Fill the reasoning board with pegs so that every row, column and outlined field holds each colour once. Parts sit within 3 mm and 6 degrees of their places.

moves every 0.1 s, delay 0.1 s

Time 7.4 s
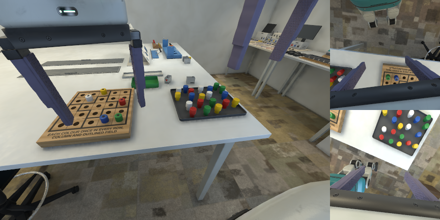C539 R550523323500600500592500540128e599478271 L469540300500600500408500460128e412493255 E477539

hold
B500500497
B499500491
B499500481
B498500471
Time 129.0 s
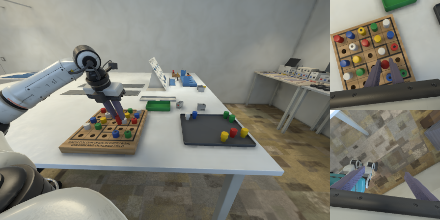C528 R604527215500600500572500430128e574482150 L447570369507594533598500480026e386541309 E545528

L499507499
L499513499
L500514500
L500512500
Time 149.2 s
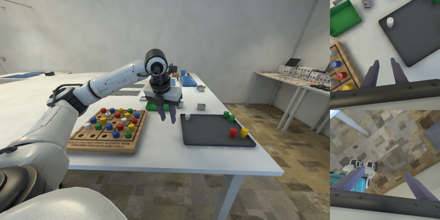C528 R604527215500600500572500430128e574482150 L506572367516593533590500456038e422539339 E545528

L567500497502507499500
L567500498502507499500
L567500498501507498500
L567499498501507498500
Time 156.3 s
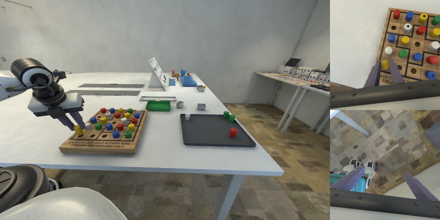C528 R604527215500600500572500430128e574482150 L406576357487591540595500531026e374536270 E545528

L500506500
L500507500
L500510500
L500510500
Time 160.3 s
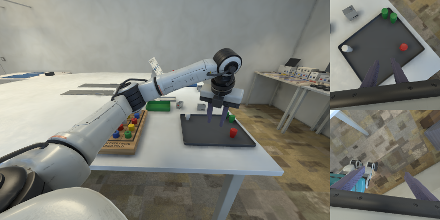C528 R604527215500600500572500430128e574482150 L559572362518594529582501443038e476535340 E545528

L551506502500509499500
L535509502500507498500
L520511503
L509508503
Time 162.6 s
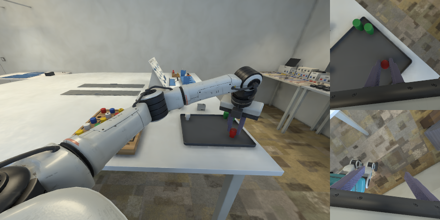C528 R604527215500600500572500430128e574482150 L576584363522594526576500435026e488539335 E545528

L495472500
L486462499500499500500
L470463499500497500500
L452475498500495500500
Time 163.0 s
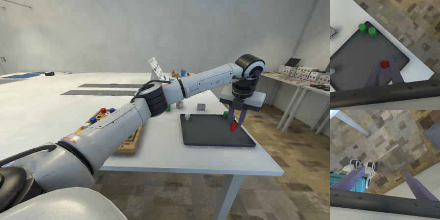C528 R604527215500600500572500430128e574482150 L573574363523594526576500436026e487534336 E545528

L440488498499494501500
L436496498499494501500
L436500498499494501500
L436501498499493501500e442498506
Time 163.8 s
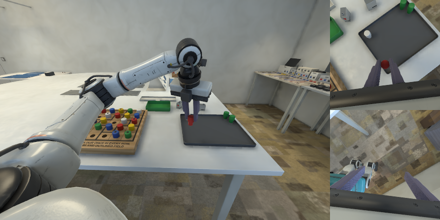C528 R604527215500600500572500430128e574482150 L522566361518594531587500450026e441534344 E545528

L436501497499493501500
L436501497499493501500
L436501497499494501500
L435501497499494501500
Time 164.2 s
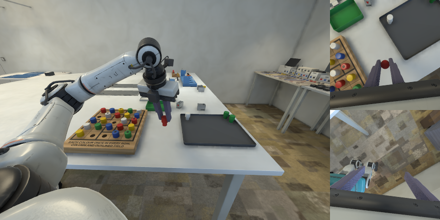C528 R604527215500600500572500430128e574482150 L495566360515594532591499458026e417536336 E545528

L435501497499493501500
L436500497499493501500
L437500498500494501500
L437500498500494500500
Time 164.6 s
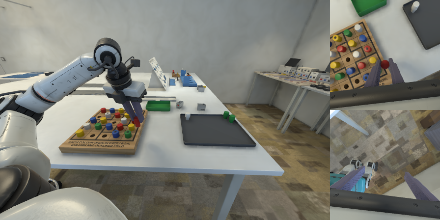C528 R604527215500600500572500430128e574482150 L467566358512594532595500467026e395540321 E545528

L437501497500493500500e465502447
Re501498499 L437501497499493501500e469490440
L441502497500494501500e476483440
L448503498500495501500e484489450
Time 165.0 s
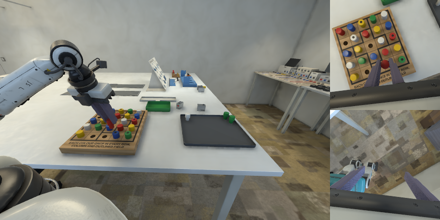C528 R604527215500600500572500430128e574482150 L436568357508594533597499478026e378539290 E545528

L460505499500496500500e491498465
L474510499500497500500e495505478
L487509500e497504487
L496504500e499501496
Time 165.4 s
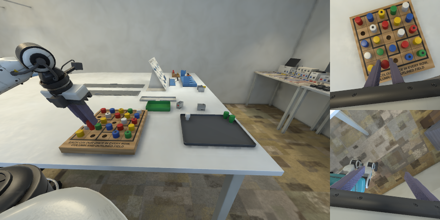C528 R604527215500600500572500430128e574482150 L421569356507594533598499482026e375539280 E545528

L499501500
hold
hold
L500507500
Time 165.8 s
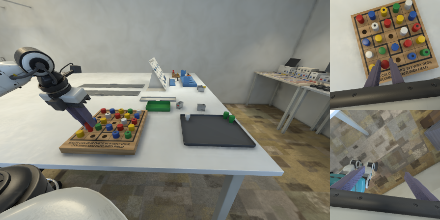C528 R604527215500600500572500430128e574482150 L420571356506594534598500483026e375539279 E545528

L500513500
L500514500
L501512499
L500509499
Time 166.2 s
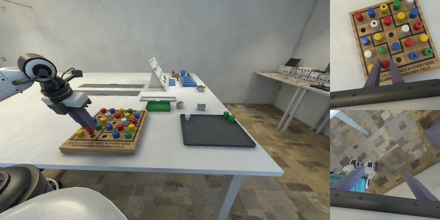C528 R604527215500600500572500430128e574482150 L420575356506594533599500483026e375540277 E545528

L500507500
L500507500
L500508500
L500509500
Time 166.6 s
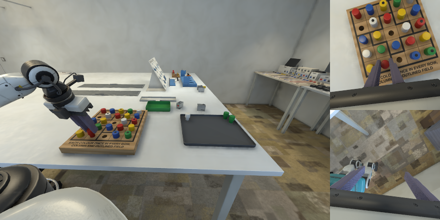C528 R604527215500600500572500430128e574482150 L420579356506594533599500483026e375540276 E545528

L500510500
L500506500
L500502500
hold
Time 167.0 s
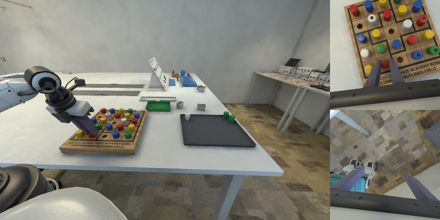C528 R604527215500600500572500430128e574482150 L420582356506594534598500483026e374541275 E545528

hold
L500501500500500500512
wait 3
L500501500
hold
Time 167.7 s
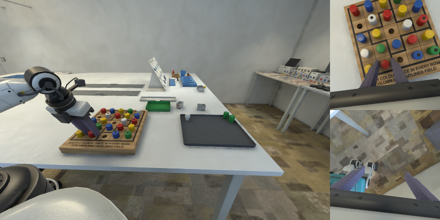C528 R604527215500600500572500430128e574482150 L420583356506594534598500483038e374541274 E545528

L500495500
L500485500e501501506
L510479504
L527479511499501500500
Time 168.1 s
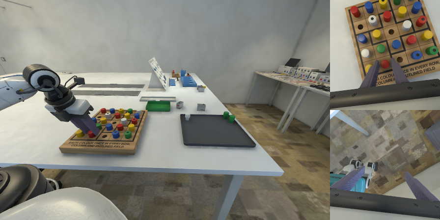C528 R604527215500600500572500430128e574482150 L420580356506594534599500483038e374541275 E545528

L543485518499502501500
L553493522499502501500
L558498523499502500500e526500563
L558500523499502500500
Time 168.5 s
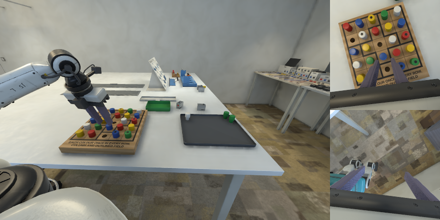C528 R604527215500600500572500430128e574482150 L437573363506594532598500481038e380536295 E545528

L558500523499502500500
L558500523499503500500
L559500523499503500500
L559500523499503500500
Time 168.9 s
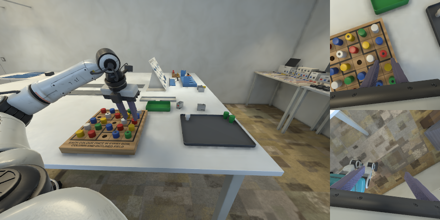C528 R604527215500600500572500430128e574482150 L462573373507595530597500478038e396539321 E545528

L559500523
L558500523500502500500
L558500523500503500500
L558499523500503500500
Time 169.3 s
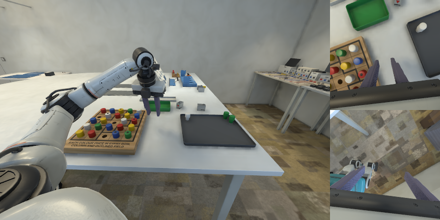C528 R604527215500600500572500430128e574482150 L487573383507596527597500475038e421543338 E545528

L558500523500503500500
L558500524500503500500
L555502522500502500500
L549504520500502500500
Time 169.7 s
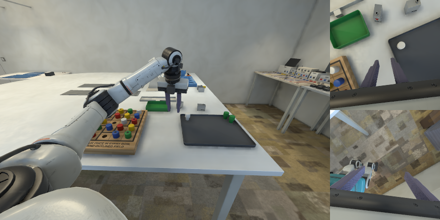C528 R604527215500600500572500430128e574482150 L512573393507597525596500471038e448542345 E545528

L536506516
L522509511
L510509507502501499500
L503505503
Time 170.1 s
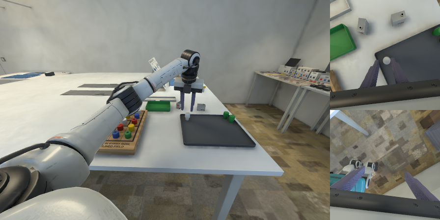C528 R604527215500600500572500430128e574482150 L529576399507597524595501469038e466539343 E545528

L501501501
hold
hold
L500509500
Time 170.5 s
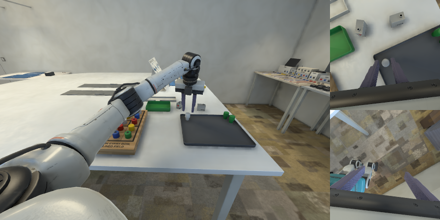C528 R604527215500600500572500430128e574482150 L530578400508597525595500468038e467539343 E545528

L500518500
L500519501
L500513501
L500506500
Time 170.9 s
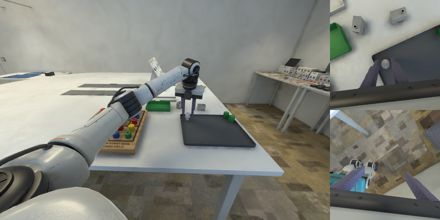C528 R604527215500600500572500430128e574482150 L530584400508597525595500468038e465543343 E545528

L500502499
hold
hold
L500500500500500500479
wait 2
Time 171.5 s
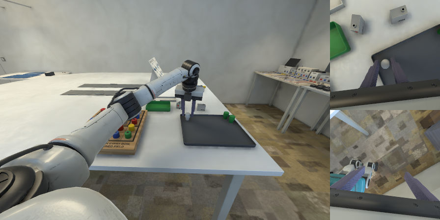C528 R604527215500600500572500430128e574482150 L530585400508597525595500468038e465543344 E545528

hold
hold
hold
L501498500
L501489500
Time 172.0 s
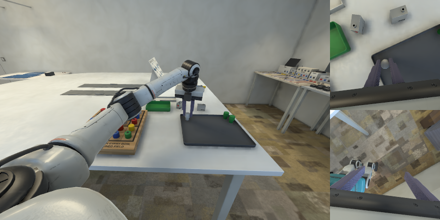C528 R604527215500600500572500430128e574482150 L530585400508597525595500468026e465543344 E545528

L498478499
L489466495
L477460490500499500500
L460468482499498500500
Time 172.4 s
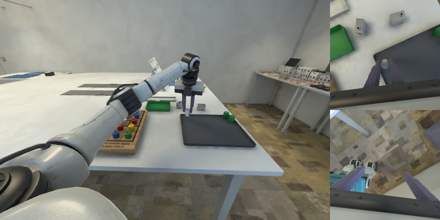C528 R604527215500600500572500430128e574482150 L528576399508596525595500468026e464539344 E545528

L446483476499497500500e441495502
L440495474499497500500e431493497
L439500472499497500500e433499491
L439501471498496501500e439505486
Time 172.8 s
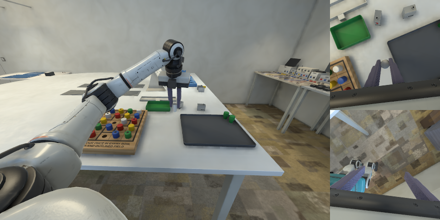C528 R604527215500600500572500430128e574482150 L507567390508596526596500472026e442536344 E545528

L439502471498496501500
L440501472498497501500
L439501472499497501500
L439501472499497500500
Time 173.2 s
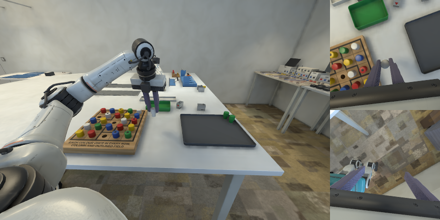C528 R604527215500600500572500430128e574482150 L481567378506596526597500477026e416538336 E545528

L439501472499497500500
L439501472499497500500
L440501472499497501500
L446503475498497501500
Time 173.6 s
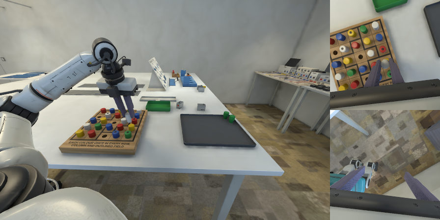C528 R604527215500600500572500430128e574482150 L455567366506596527598499481026e393540318 E545528

L454505479499497500500e471493449
L467508485e479487455
L480509490e487486466
L492507496
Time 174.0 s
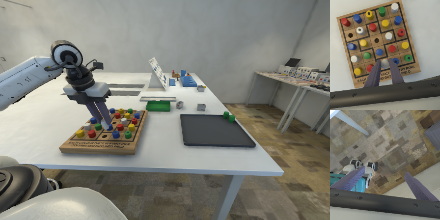C528 R604527215500600500572500430128e574482150 L435569356505596526599499485026e380538296 E545528

hold
hold
hold
L499506500
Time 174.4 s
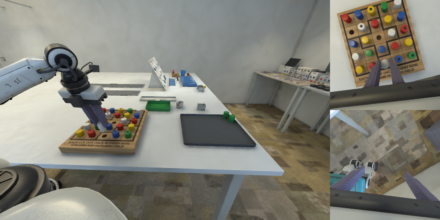C528 R604527215500600500572500430128e574482150 L433571355505596526599500485026e378536292 E545528

L499513500
L500514500
L500511500
L500509500
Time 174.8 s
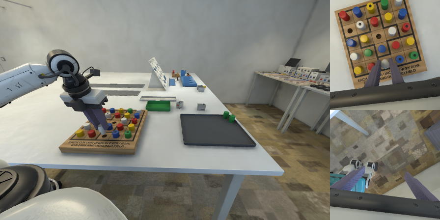C528 R604527215500600500572500430128e574482150 L433575355504597526599500485026e378536290 E545528

L500507500
L500506500
L500508500
L500511500
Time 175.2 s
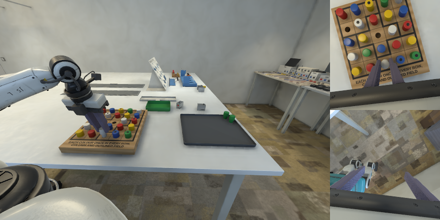C528 R604527215500600500572500430128e574482150 L433578355505596526599499485026e377536289 E545528

L500510500
L500506499
hold
hold
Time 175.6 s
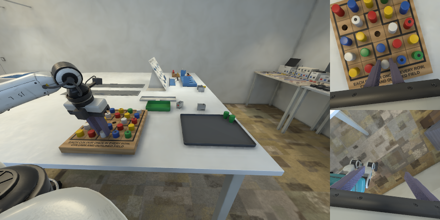C528 R604527215500600500572500430128e574482150 L433582355505596526599500485026e377536288 E545528

hold
L500500500500500500512
hold
hold
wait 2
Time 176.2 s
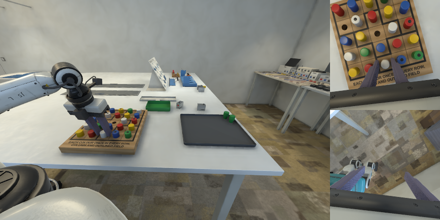C528 R604527215500600500572500430128e574482150 L433582355505596526599500485038e377536288 E545528

hold
L500494501
L500484501
L514479503501500500500
L536482509503501500500e514500538
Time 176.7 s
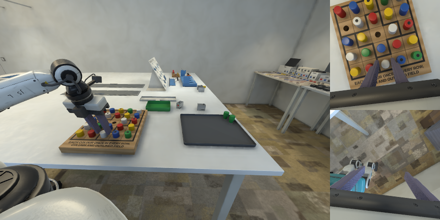C528 R604527215500600500572500430128e574482150 L433579355505596526599499485038e377535289 E545528

L554489514504501499500e522504552
L563495516505501499500e529507557
L565498516507502499500
L566500516507502498500
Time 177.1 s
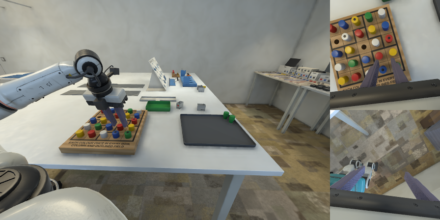C528 R604527215500600500572500430128e574482150 L453573361506595531599500483038e386537309 E545528

L566499516506502498500
L566499516506502498500
L566499516507502498500e557511538
L566499516507502498500
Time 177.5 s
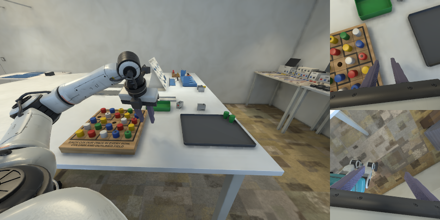C528 R604527215500600500572500430128e574482150 L482573368508591540598499481038e408542332 E545528

L566499516507502498500
L566500516507503498500
L566499516507503498500
L566498516507502498500
